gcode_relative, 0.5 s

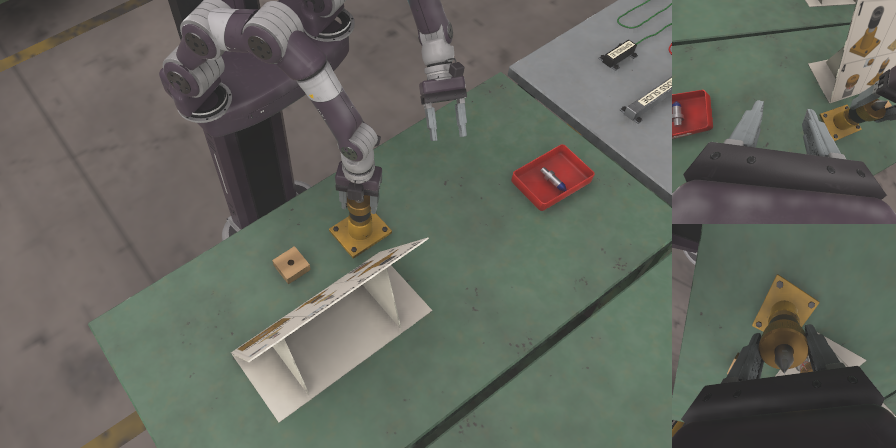R 446 -54 123, 0 0 -100, 80 60 0, 58. L 488 180 219, 65 -41 -64, -53 -85 0, 56. Base. Camera 1102 -610 1379, -44 32 -84, 65 76 -5

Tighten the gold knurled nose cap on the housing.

T1 G91 G1 X0.2 Y0.3 Z-0.3 A-0.1 B-0.3 C-59.8 S47.9
